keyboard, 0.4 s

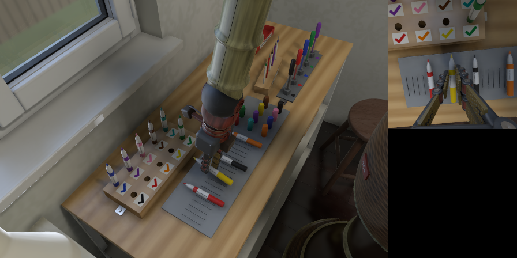R -2 699 475, -12 99 10, 60 -1 80, 14. Camera 755, -4 76 65, 100 6 0

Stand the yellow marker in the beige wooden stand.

> a1 r10 w1 i2 e1 j4 x14
